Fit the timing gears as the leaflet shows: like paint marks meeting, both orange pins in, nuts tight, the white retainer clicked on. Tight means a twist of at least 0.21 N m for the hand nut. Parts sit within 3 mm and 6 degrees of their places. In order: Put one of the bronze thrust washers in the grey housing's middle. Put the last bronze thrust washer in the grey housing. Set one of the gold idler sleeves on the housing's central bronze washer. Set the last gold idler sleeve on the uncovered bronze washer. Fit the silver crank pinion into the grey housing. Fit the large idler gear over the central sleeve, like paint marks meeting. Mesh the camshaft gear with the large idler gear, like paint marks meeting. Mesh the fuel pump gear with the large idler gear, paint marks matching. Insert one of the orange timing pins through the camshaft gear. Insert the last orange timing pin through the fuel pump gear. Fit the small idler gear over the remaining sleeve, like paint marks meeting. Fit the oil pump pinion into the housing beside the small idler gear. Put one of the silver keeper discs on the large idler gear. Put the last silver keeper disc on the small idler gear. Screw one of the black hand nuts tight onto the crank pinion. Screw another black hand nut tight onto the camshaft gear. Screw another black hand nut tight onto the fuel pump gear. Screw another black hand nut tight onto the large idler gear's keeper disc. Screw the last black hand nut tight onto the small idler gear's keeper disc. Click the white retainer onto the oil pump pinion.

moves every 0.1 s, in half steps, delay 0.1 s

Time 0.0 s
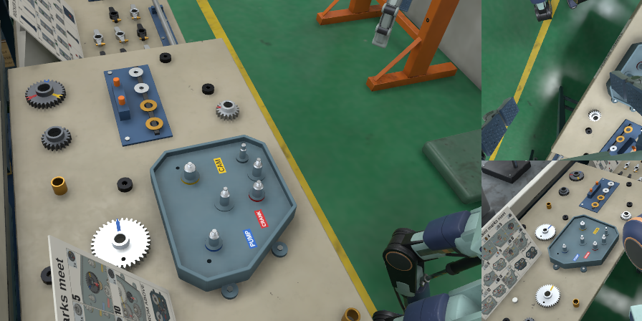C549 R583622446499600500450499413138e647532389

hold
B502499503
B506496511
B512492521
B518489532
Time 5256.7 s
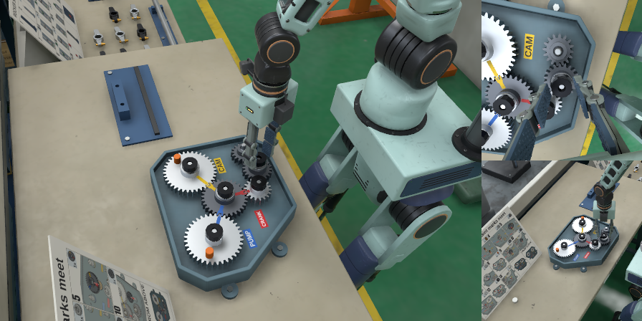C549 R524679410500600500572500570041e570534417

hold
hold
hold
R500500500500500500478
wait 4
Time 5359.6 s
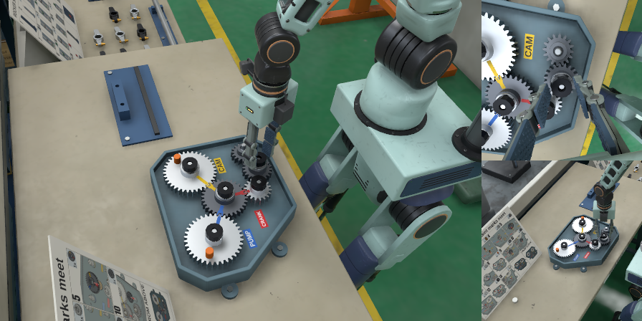C549 R524679410500600500572500570041e570534417

hold
hold
hold
hold
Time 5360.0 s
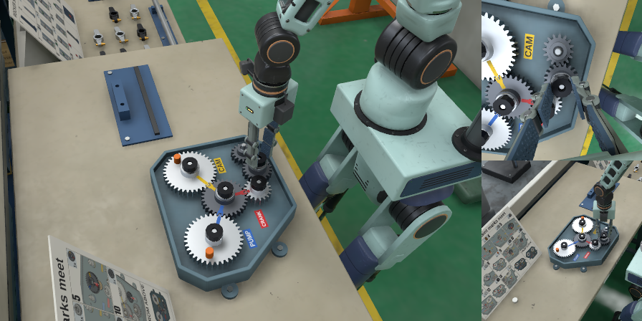C549 R524679410500600500572500570032e570534417

hold
hold
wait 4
R500500500500500500515
R500500500500500500509
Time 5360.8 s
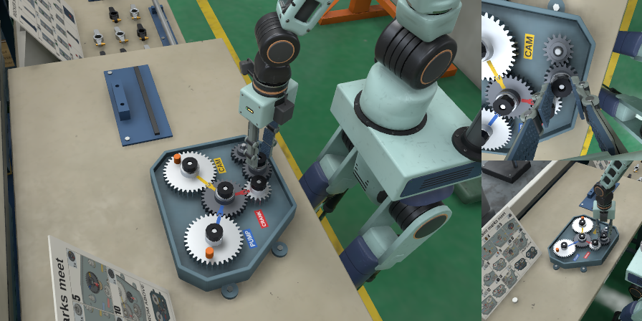C549 R524679410500600500572500570031e570534417

hold
hold
hold
hold
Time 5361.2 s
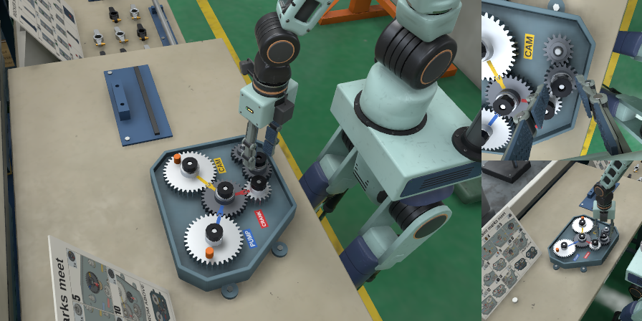C549 R524679410500600500572500570044e570534417

hold
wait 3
R500500500500500500478
hold
hold
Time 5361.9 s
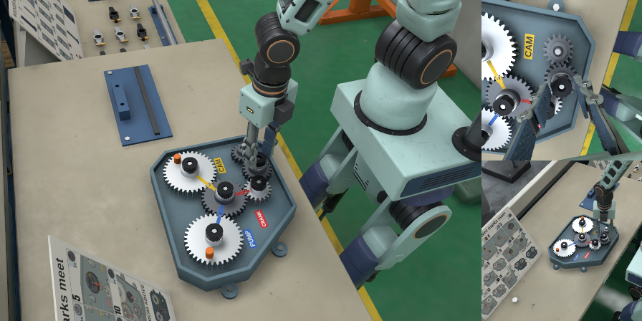C549 R524679410500600500572500570036e570534417

hold
hold
hold
hold
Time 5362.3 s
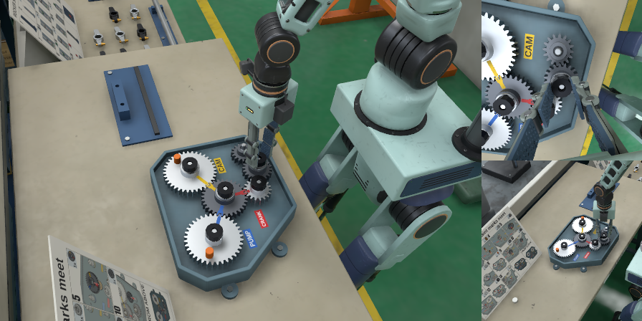C549 R524679410500600500572500570031e570534417

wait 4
R500500500500500500514
R500500500500500500509
hold
hold
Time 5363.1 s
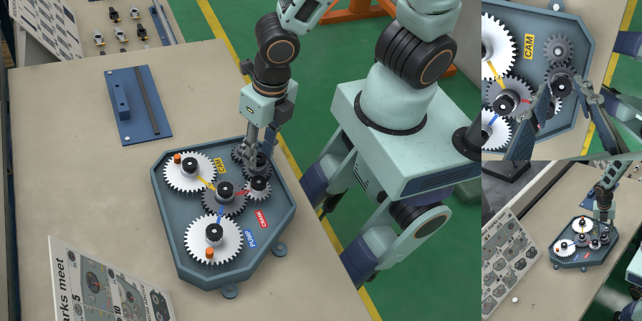C549 R524679410500600500572500570040e570534417

hold
hold
hold
hold
R500500500500500500478
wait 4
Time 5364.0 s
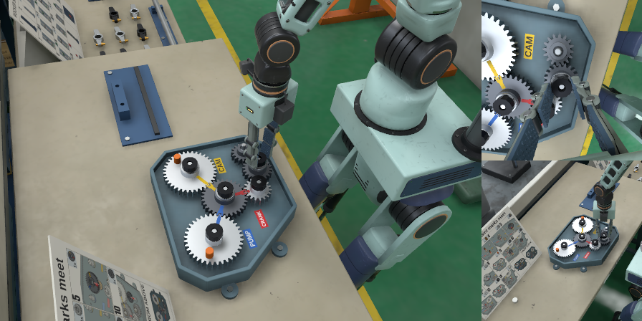C549 R524679410500600500572500570032e570534417

hold
hold
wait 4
R500500500500500500514
R500500500500500500509
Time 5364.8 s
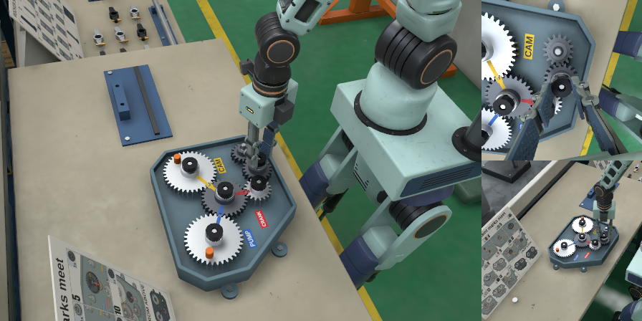C549 R524679410500600500572500570031e570534417

hold
hold
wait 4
R500500500500500500478
hold
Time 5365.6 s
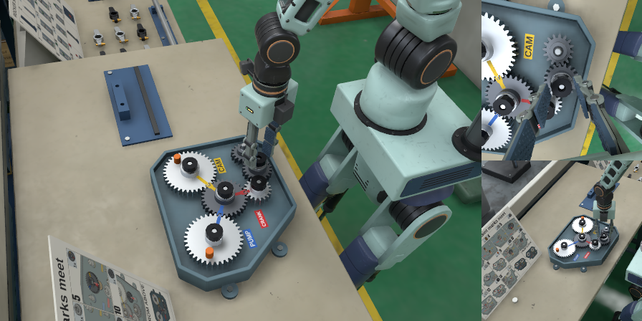C549 R524679410500600500572500570041e570534417

hold
hold
hold
hold
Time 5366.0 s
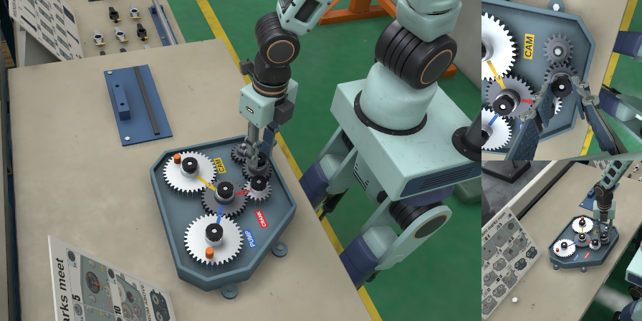C549 R524679410500600500572500570032e570534417

hold
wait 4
R500500500500500500514
R500500500500500500509
hold
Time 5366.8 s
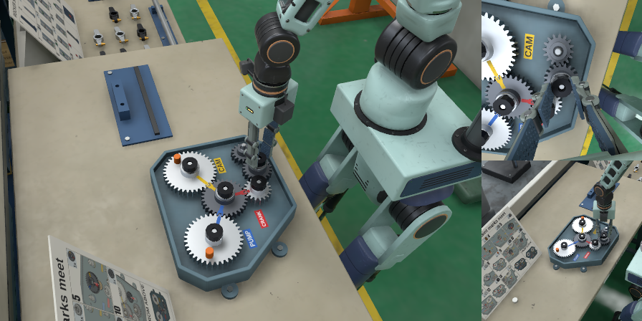C549 R524679410500600500572500570034e570534417

hold
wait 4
R500500500500500500478
hold
hold
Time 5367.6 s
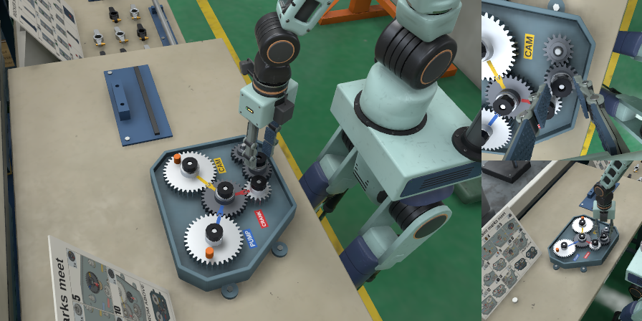C549 R524679410500600500572500570039e570534417

hold
hold
hold
hold
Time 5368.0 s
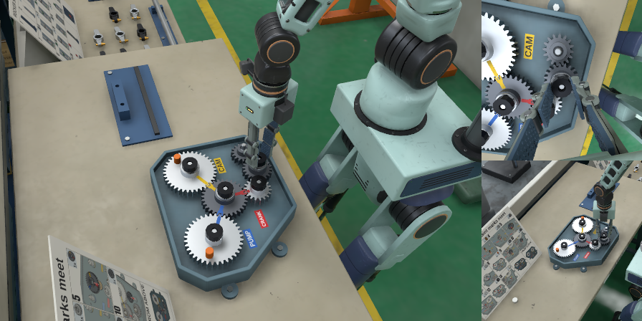C549 R524679410500600500572500570031e570534417

hold
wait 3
R500500500500500500515
R500500500500500500509
hold
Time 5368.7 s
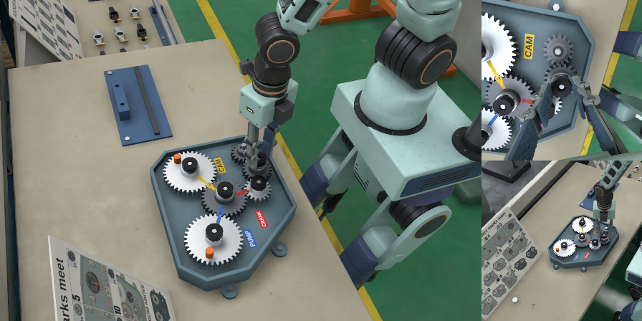C549 R524679410500600500572500570038e570534417

hold
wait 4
R500500500500500500478
hold
hold
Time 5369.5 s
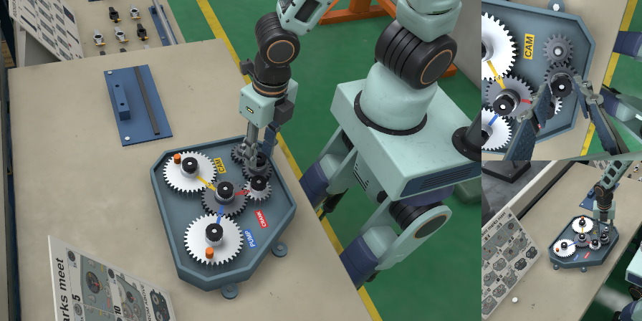C549 R524679410500600500572500570036e570534417

hold
hold
hold
hold
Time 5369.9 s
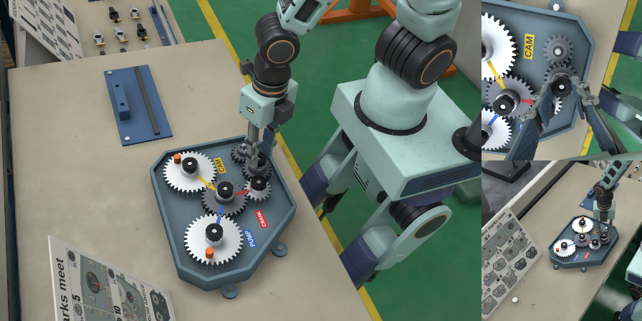C549 R524679410500600500572500570031e570534417

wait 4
R500500500500500500514
R500500500500500500509
hold
hold
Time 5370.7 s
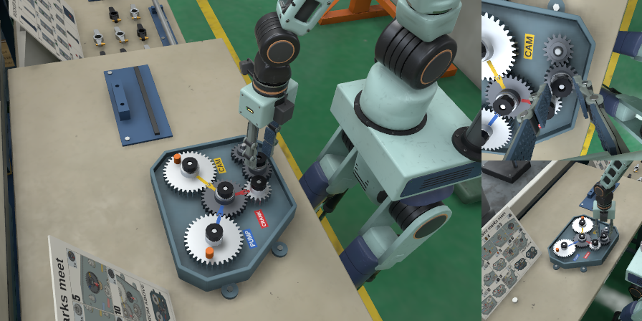C549 R524679410500600500572500570041e570534417

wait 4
R500500500500500500478
hold
hold
hold
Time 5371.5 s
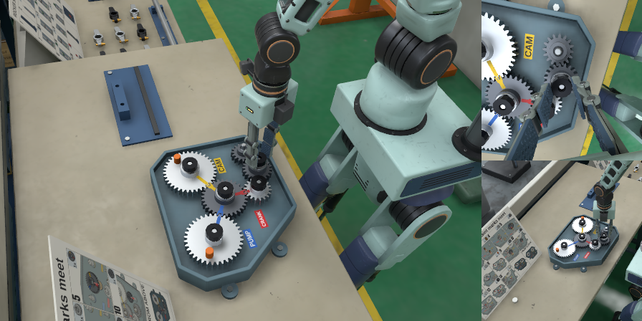C549 R524679410500600500572500570032e570534417

hold
hold
hold
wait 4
R500500500500500500514
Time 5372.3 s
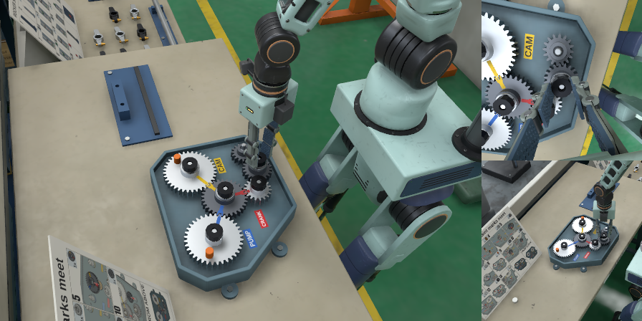C549 R524679410500600500572500570031e570534417

R500500500500500500509
hold
hold
hold
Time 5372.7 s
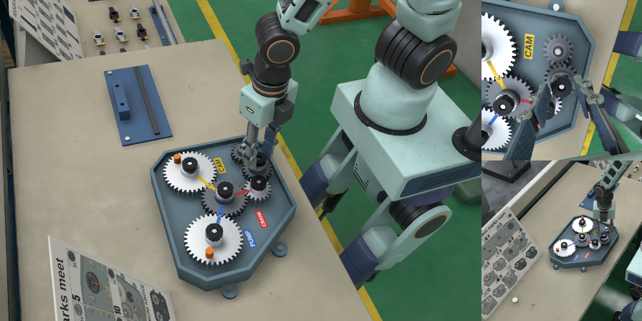C549 R524679410500600500572500570041e570534417

hold
hold
hold
R500500500500500500478
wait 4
